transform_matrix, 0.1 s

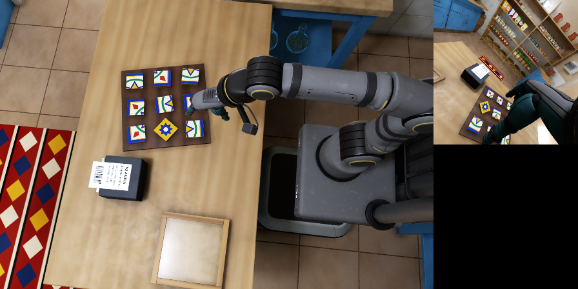R 458 8 304, 1 1 -100, 100 -3 1, 54, tips 13 -7 104, 13 82 106, 5 37 63. Base. Camera 395 270 1032, 4 -26 -97, -99 -11 -1
matrix: 0.026 1.000 0.014 0.458 1.000 -0.026 0.012 0.008 0.013 0.013 -1.000 0.304; gripper: 0.054; thumb: 0.013 -0.007 0.104; index: 0.013 0.082 0.106; middle: 0.005 0.037 0.063
base: 0.000 0.000 0.000

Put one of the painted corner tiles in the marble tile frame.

matrix: 0.162 0.985 0.066 0.472 0.984 -0.166 0.064 -0.010 0.074 0.054 -0.996 0.301; gripper: 0.046; thumb: 0.013 -0.001 0.104; index: 0.013 0.080 0.105; middle: 0.005 0.036 0.063
